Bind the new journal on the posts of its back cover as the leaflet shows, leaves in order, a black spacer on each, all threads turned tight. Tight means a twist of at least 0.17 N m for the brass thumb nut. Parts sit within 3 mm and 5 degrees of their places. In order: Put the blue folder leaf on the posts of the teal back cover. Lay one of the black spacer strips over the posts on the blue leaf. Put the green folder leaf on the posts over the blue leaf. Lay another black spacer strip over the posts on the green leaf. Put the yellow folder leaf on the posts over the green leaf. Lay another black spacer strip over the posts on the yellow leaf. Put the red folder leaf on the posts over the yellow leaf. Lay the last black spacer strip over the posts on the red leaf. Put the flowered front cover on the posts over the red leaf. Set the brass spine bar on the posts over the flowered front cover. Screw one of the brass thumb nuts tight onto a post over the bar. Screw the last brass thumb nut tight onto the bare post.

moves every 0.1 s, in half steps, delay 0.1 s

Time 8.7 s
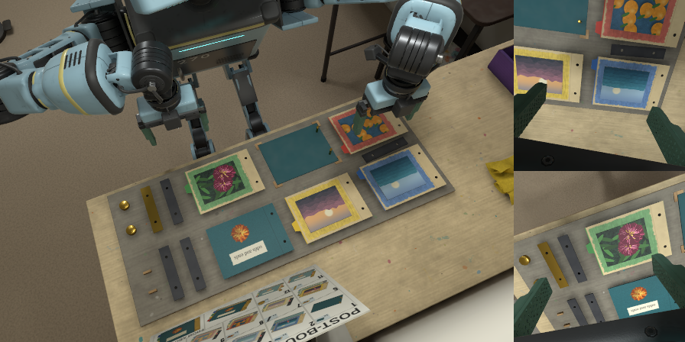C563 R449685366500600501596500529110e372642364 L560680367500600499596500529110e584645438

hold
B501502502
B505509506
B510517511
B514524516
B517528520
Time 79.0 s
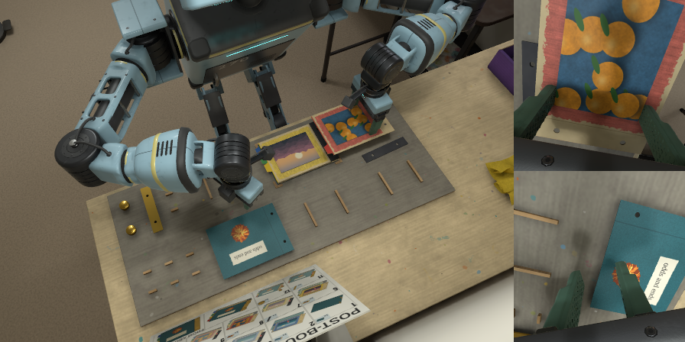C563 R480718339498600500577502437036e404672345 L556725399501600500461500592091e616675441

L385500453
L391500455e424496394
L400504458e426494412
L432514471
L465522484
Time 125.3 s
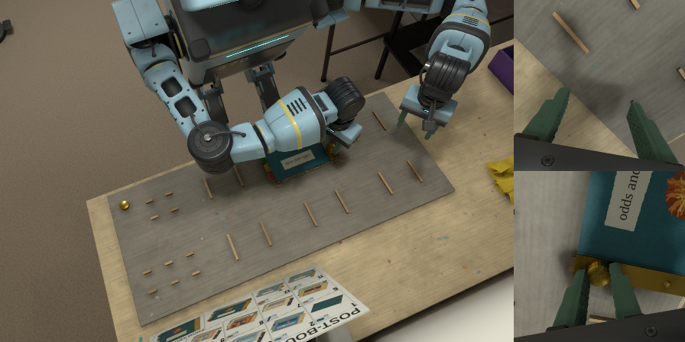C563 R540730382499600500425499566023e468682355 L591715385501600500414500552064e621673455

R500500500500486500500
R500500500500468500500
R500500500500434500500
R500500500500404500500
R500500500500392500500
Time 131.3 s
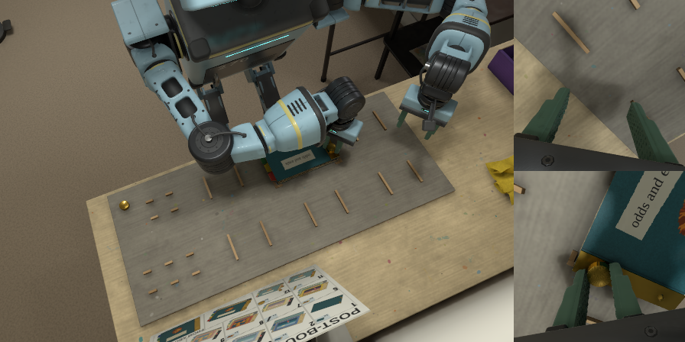C563 R540730382498600500421499561023e468682355 L591715385501600500414500552064e621673456

hold
hold
R500500500500486500510
R500500500500466500500
R500500500500432500500
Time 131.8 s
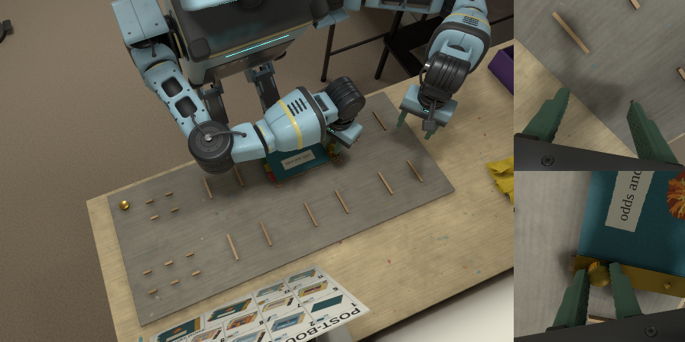C563 R540730382498600500420499560034e468682355 L591715385501600500414500552064e621673455

R500500500500400500500
R500500500500388500500
R500500500500386500500
R500500500500386500500
R500500500500388500500
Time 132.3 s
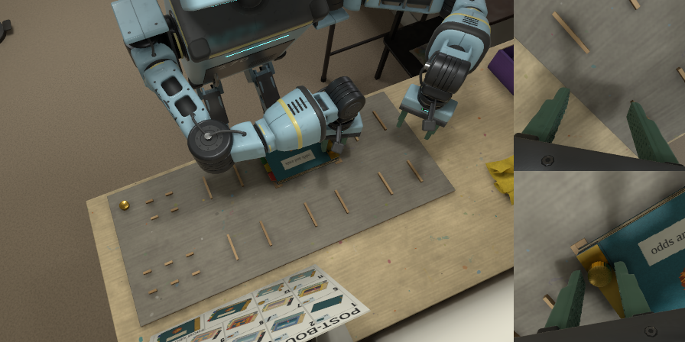C563 R540730382499600500405499470033e468681355 L591715385501600500414500552064e621673456

R498500499500388500500
R500500500500388500500
R500500500500386500500
R500500500500386500500
R500500500500388500500
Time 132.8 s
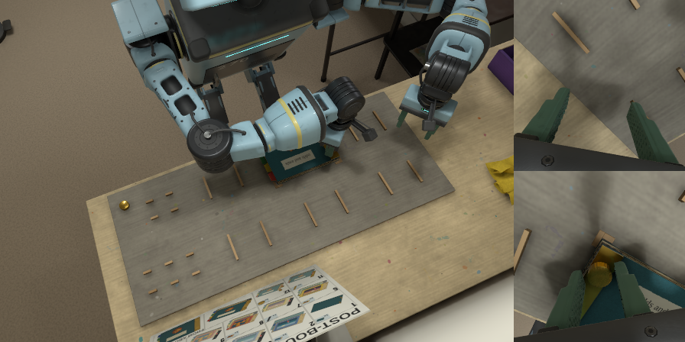C563 R540730382499600500480499402033e468680355 L591715385501600500414500552064e621673456

R500500500500388500500
R500500500500388500500
R500500500500388500500
R500500500500388500500
R500500500500388500500
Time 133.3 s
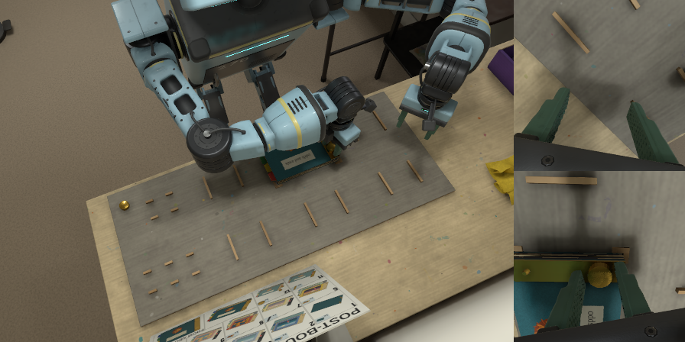C563 R540730382499600500576501435033e468679355 L591715385501600500414500552064e621673456

R500500500500388500500
R500500500499386502500
R500500500499386502500
R500500500502388501500
R500500500502388501500
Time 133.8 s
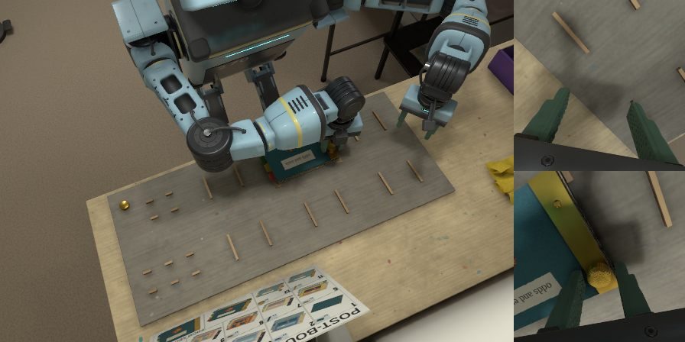C563 R540730382499600500594501535033e468678355 L591715385501600500414500552064e621673456

R500500500500388500500
R500500500500388500500
R500500500500388500500
R500500500500392500500
R500500500500428500500
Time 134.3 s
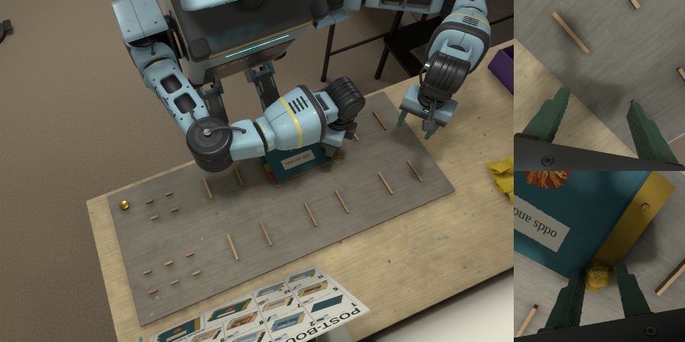C563 R540730382498600500516500599033e468678355 L591715385501600500414500552064e621673456

hold
R500500500500496500500
hold
R500500500500502500466
R500500500500514500500
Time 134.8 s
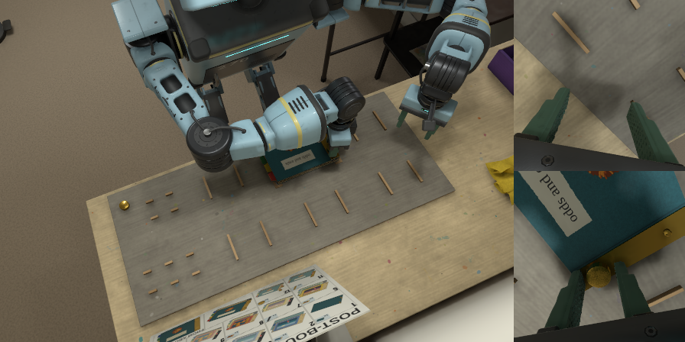C563 R540730382498600500494500600030e468678355 L591715385501600500414500552064e621673456

R500500500500530500500
R500500500500562500500
R500500500500594500500
R500500500500608500500
R500500500500612500500
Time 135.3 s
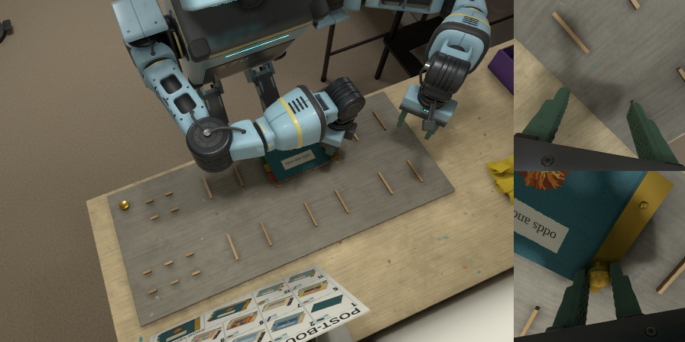C563 R540730382499600500557501582024e468679355 L591715385501600500414500552064e621673455

R500500500500612500500
R500500500500612500500
R500500500500614500500
R500500500500614500500
R500500500500612500500
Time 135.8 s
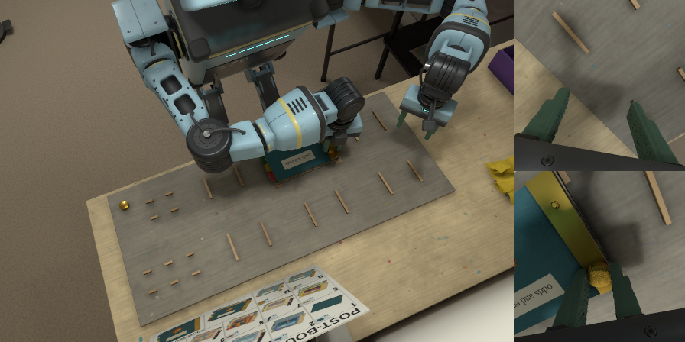C563 R540730382499600500600501490024e468679355 L591715385501600500414500552064e621673456

R500500500500612500500
R500500500500612500500
R500500500500612500500
R500500500500614500500e502496501
R500500500500614500500
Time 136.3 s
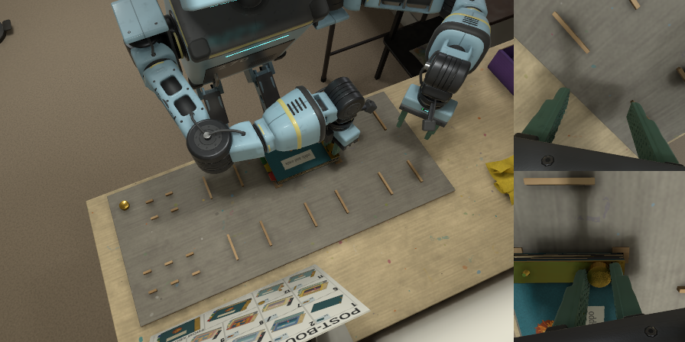C563 R540730382499600500540500408024e467680355 L591715385501600500414500552064e621673456

R500500500500612500500
R500500500500614500500
R500500500500614500500
R500500500500612500500
R500500500500612500500
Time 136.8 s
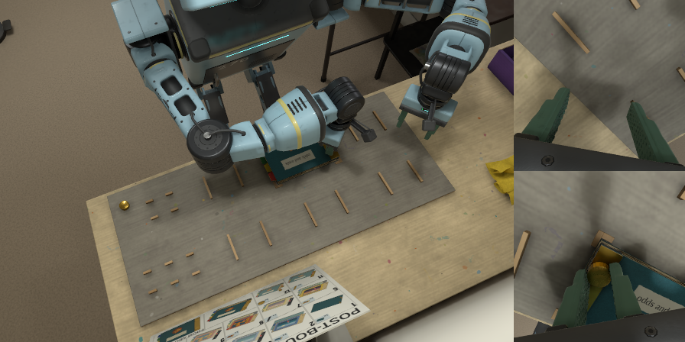C563 R540730382499600500439499420024e468681355 L591715385501600500414500552064e621673456

R500500500500616500500
R500500500500618500500
R500500500500618500500
R500500500500618500500
R500500500500618500500
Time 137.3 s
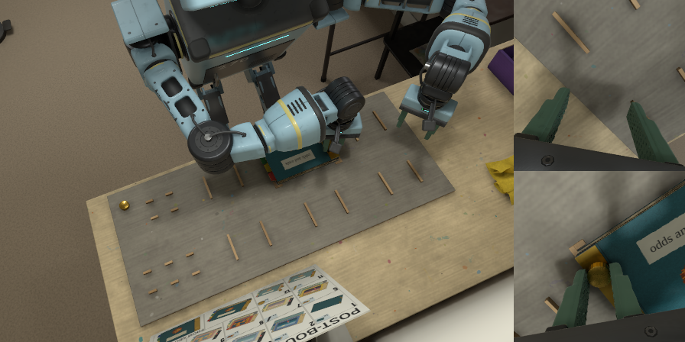C563 R540730382499600500402499518024e468682355 L591715385501600500414500552064e621673456

R500500500500610500500
R500500500500570500500e502498501
hold
R500500500500504500500
hold
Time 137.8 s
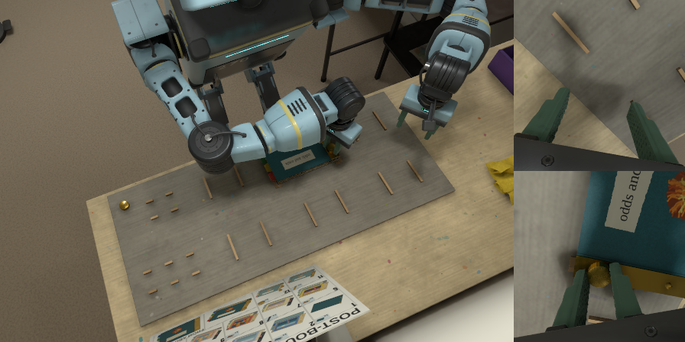C563 R540730382498600500425499566024e468682355 L591715385501600500414500552064e621673455

hold
R500500500500486500510
R500500500500466500509
R500500500500432500500
R500500500500400500500
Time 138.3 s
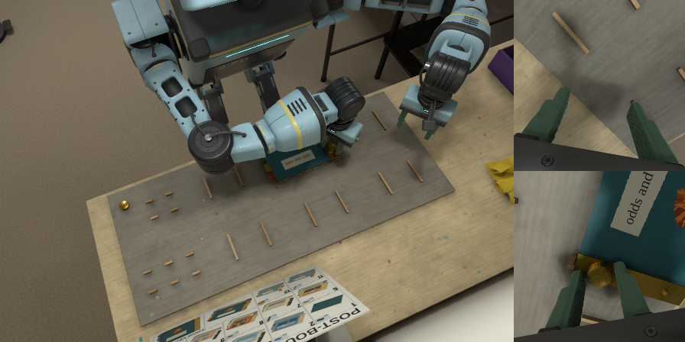C563 R540730382498600500409499543033e468682355 L591715385501600500414500552064e621673456

R500500500500384500500
R500500500500382500500
R500500500500384500500
R500500500500386500500
R500500500500386500500
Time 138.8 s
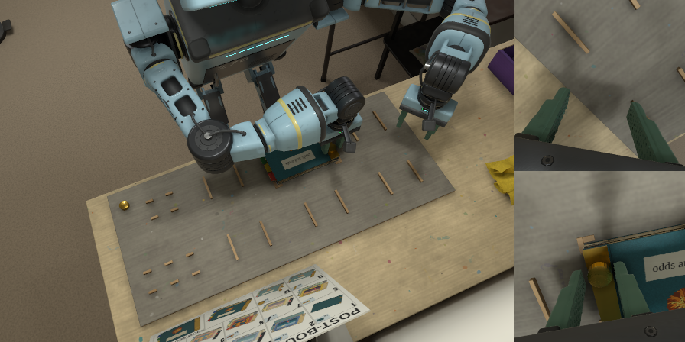C563 R540730382499600500420499440033e468681355 L591715385501600500414500552064e621673456

R500500500500388500500
R500500500500388500500
R500500500500386500500
R500500500500388500500
R500500500500388500500
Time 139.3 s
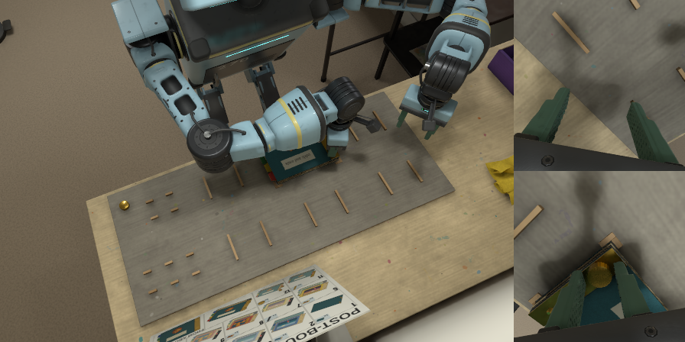C563 R540730382499600500514500401033e468680355 L591715385501600500414500552064e621673456

R500500500500388500500
R500500500500388500500
R500500500500386500500
R500500500500386500500
R500500500500388500500
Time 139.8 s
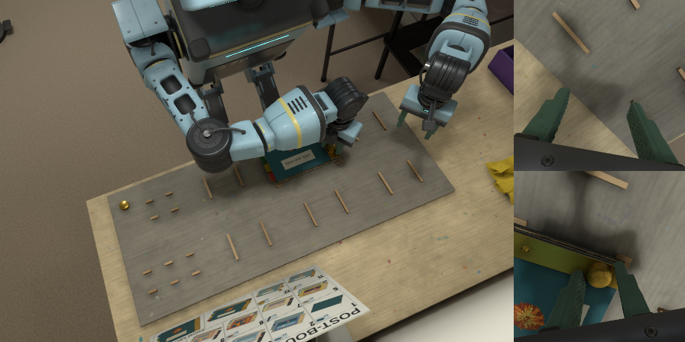C563 R540730382499600500593501464033e468679355 L591715385501600500414500552064e621673456

R500500500499388502500
R500500500499388502500
R500500500502388501500
R500500500502386501500
R500500500500388500500
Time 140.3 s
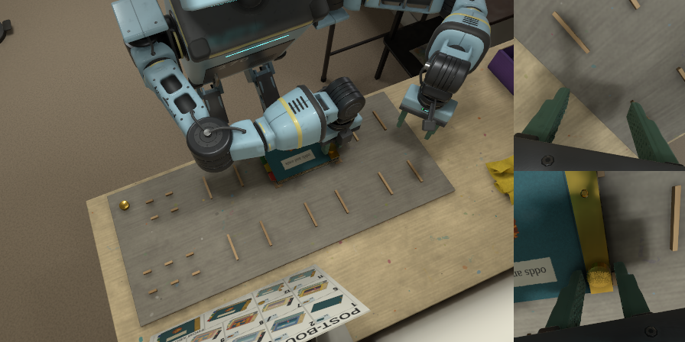C563 R540730382498600500577501564033e468678355 L591715385501600500414500552064e621673456

R500500500500388500500
R500500500500386500500
R500500500500394500500
R500500500500436500500
R500500500500478500500
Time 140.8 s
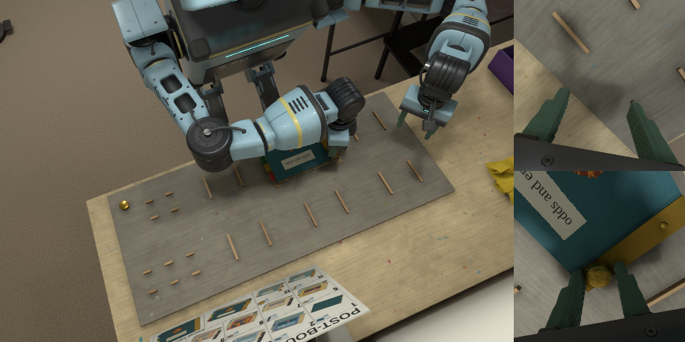C563 R540730382498600500496500600033e468678355 L591715385501600500414500552064e621673456

hold
hold
R502500501500514500467
R502500501500534500500
R500500500500566500500
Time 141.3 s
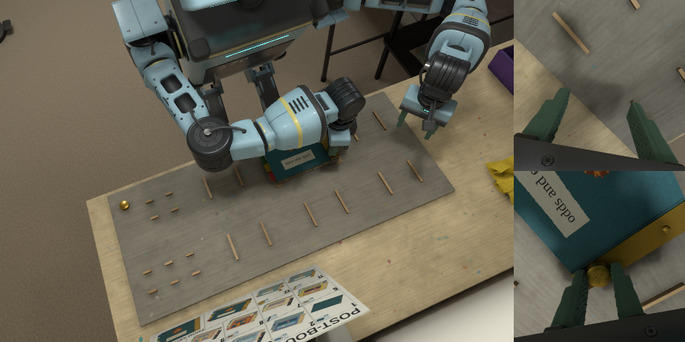C563 R540730382498600500506500600024e468678355 L591715385501600500414500552064e621673455

R500500500500598500500
R499500502500612500500
R499500502500614500500
R499500502500614500500
R499500502500616500500
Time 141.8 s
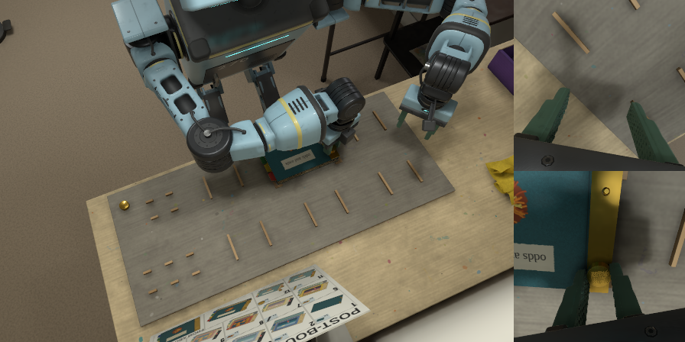C563 R540730382499600500588501548024e468679355 L591715385501600500414500552064e621673455

R499500502500616500500
R499500502500614500500
R501500503500614500500
R501500503500616500500
R502500501500616500500
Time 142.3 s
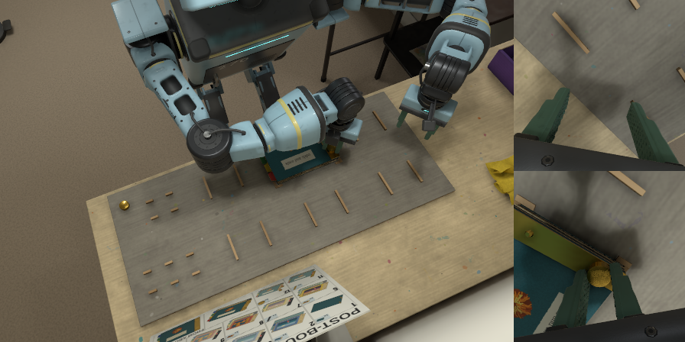C563 R539730382499600500583501445024e468680355 L591715385501600500414500552064e621673455

R502498501500616500500e500496500
R502498501500614500500
R502498501500614500500
R502498501500616500500
R502498501500616500500
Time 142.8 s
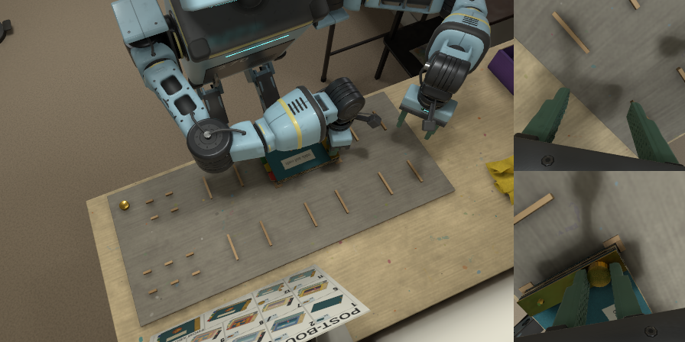C563 R539731382498600500490500400024e468680355 L591715385501600500414500552064e621673456

R502498501498616499500
R502498501498616499500
R502498501500616500500
R500498500500616500500
R500500500500616500500
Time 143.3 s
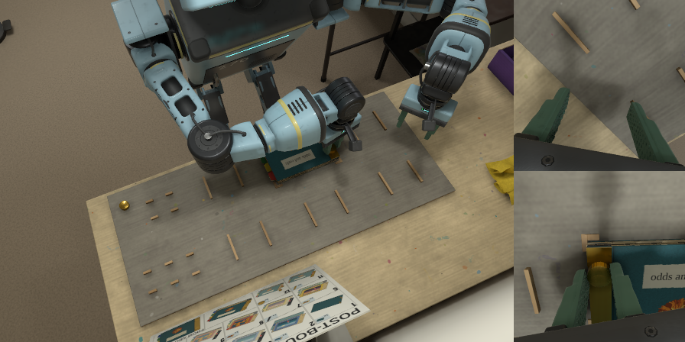C563 R540730382499600500408499462024e468681355 L591715385501600500414500552064e621673456

R500500500500610500500
R500500500500570500500
hold
hold
hold
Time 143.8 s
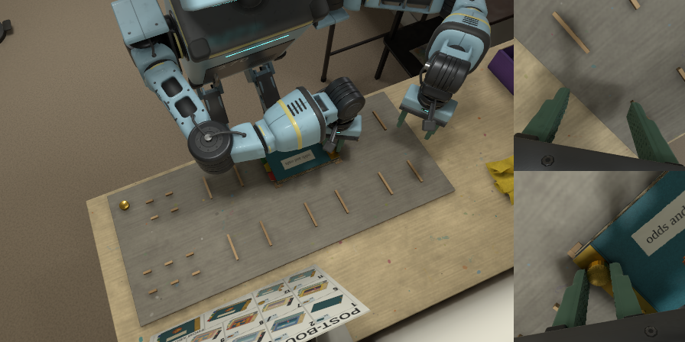C563 R540730382499600500401499512024e468682355 L591715385501600500414500552064e621673456

R500500500500502500512
hold
hold
hold
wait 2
R491472497500492500512
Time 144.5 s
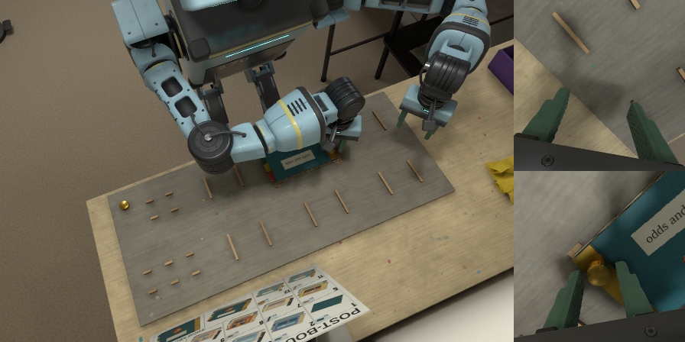C563 R540730382499600500401499513036e468682355 L591715385501600500414500552064e621673456

R473450493500480500500
R434462482500454500500
R398488472500428500500
R382498469502414501500
R379502470499412502500
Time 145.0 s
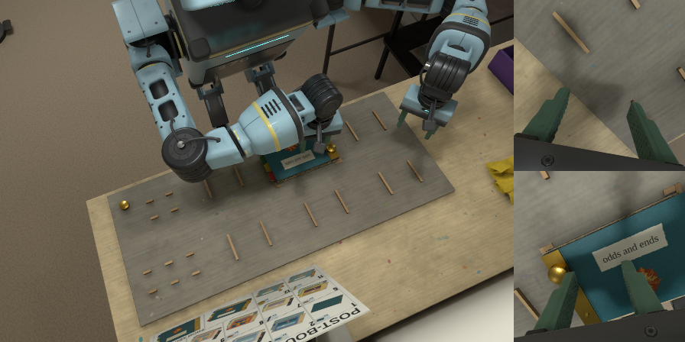C563 R520723377499600500407499464048e450679346 L591715385501600500414500552064e621673456

R377502469499412502500
R378502468501412503500
R380502468501412503500e370502492
R380504468502412501500e368500504
R380502468502412501500
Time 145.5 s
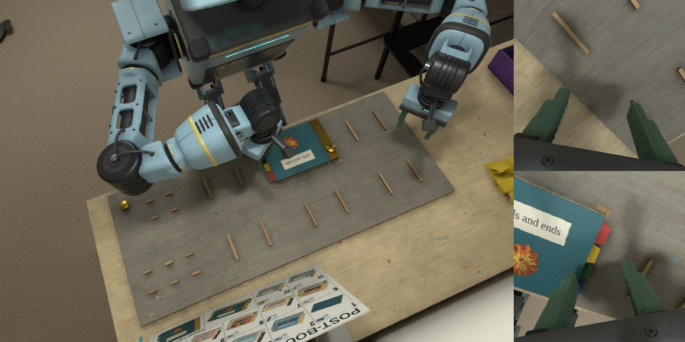C563 R487724368499600500463500407048e415681343 L591716385500600500414500552064e621673456

R379502470499414502500
R384502469499416502500
R389502471501420503500
R393502473502422501500
R395500473500422500500e388490570
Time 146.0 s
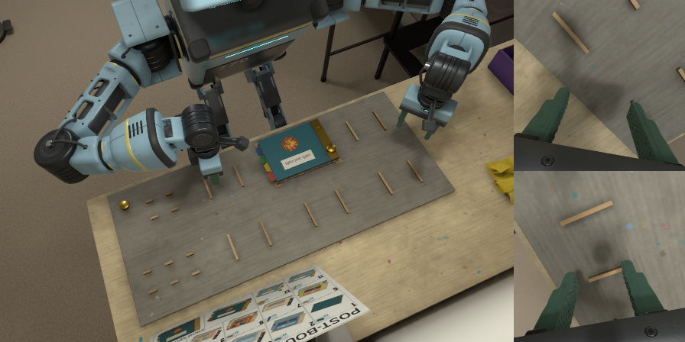C563 R456724360499600501539501408048e380682355 L591715385500600500414500552064e621673456

R397500474500424500500e396484577
R399500473499426502500
R401502473499426502500
R403502474500428500500
R403502474500430500500
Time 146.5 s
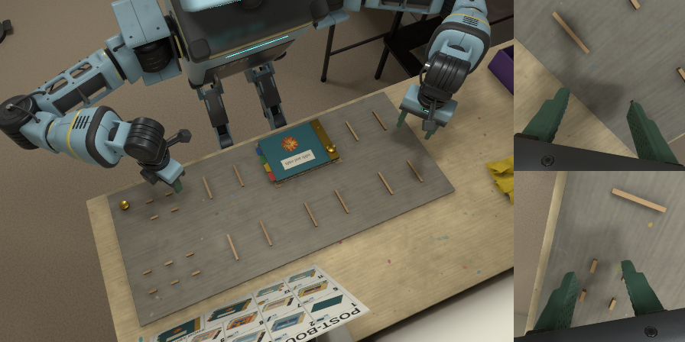C563 R429724352500600501589501454048e356678377 L591715385500600500414500552064e621673455

R403500474499430502500
R403500474499428502500
R409500476500432500500
R426502482500444500500
R449502487499460502500
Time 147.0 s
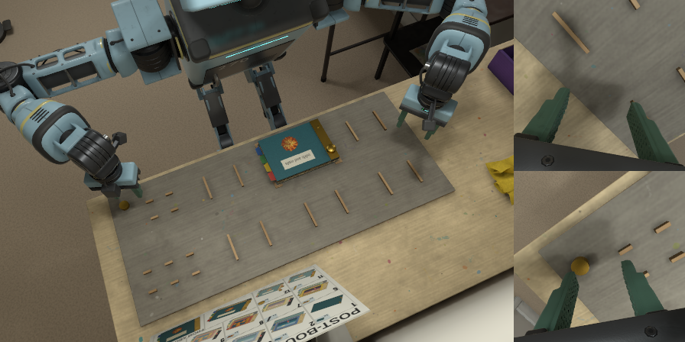C563 R405725346500600502599500514048e346674396 L591715385501600500414500552064e621673455

R477500492
hold
R500500500
hold
R500508500500500500488
R500528500
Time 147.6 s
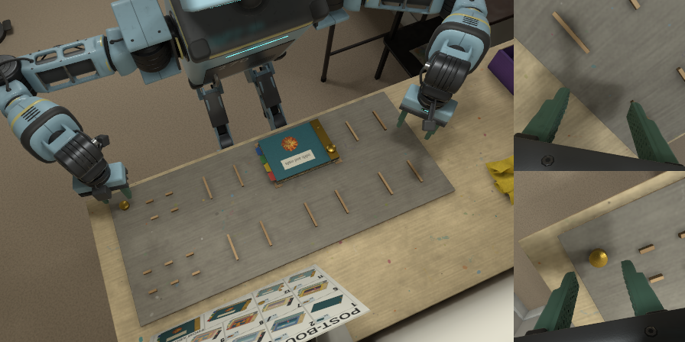C563 R402725345499600501598500522046e345673397 L591715385501600500414500552064e621673455

R500542500
R500544500
R500538500
R500530500
R500522500
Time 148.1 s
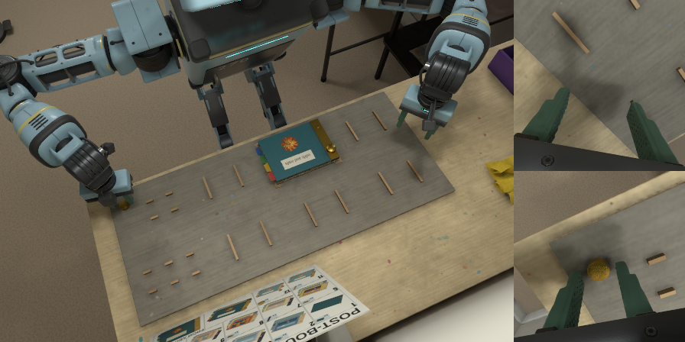C563 R402735345499600502598500522036e346673397 L591715385501600500414500552064e621673455

hold
hold
hold
R500500500500498500464
hold
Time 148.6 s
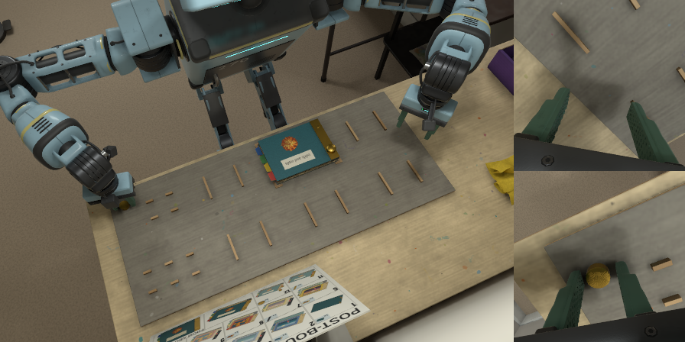C563 R402737345499600501597500523030e346673397 L591715385501600500414500552064e621673455

hold
hold
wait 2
R500468500
R508438503500498500500
R539438515500486500500
